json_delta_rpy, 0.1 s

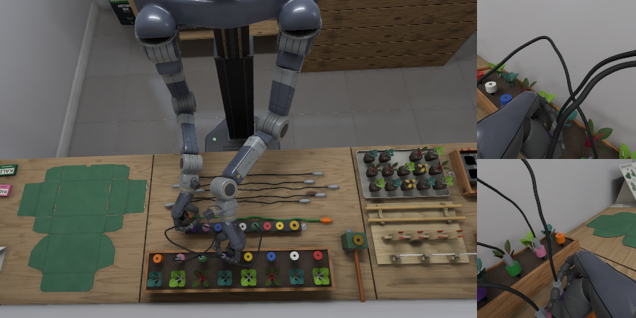R 600 -167 79, 66 38 -65, 53 -85 4, 3, tips 18 34 106, 18 59 108, 7 45 62, -10 43 56, -22 42 51. L 708 -49 141, 59 -47 -66, -63 -78 0, 3, tips 18 -33 107, 19 -58 108, 6 -45 64, -10 -43 57, -21 -41 52. Base. Camera 760 55 1143, -37 -4 -93, 2 100 -5

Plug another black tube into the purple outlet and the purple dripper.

{"right": {"position": {"x": -0.6, "y": 0.2, "z": -2.5}, "rotation": {"roll": -0.5, "pitch": 0.5, "yaw": -0.2}, "grip": 0.00}, "left": {"position": {"x": 1.1, "y": 0.3, "z": -2.0}, "rotation": {"roll": 0.8, "pitch": -0.5, "yaw": 0.0}, "grip": 0.00}}
